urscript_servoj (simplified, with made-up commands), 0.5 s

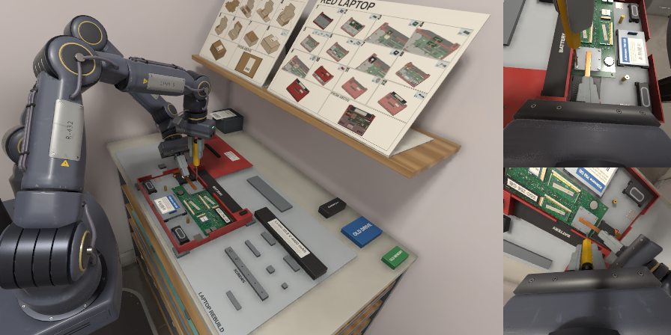R joints -67 62 -58 75 32 74 156, 471 70 146, 0 0 -100, -60 80 0, 16. L joints 11 37 2 106 34 47 -125, 449 113 49, 0 -71 -70, -100 -1 0, 0. Torso joints 458. Base. Camera 134 -632 620, 53 64 -55, 81 -58 10
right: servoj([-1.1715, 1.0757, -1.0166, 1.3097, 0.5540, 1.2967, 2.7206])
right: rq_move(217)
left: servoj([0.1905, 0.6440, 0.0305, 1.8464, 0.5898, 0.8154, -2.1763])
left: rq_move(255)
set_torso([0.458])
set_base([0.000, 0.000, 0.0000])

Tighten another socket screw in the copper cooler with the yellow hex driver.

right: servoj([-1.1487, 1.0222, -0.9370, 1.3047, 0.4654, 1.2908, 2.4051])
right: rq_move(255)
left: servoj([0.1891, 0.6489, 0.0293, 1.8472, 0.5885, 0.8086, -2.1762])
set_base([0.000, 0.000, -0.0001])
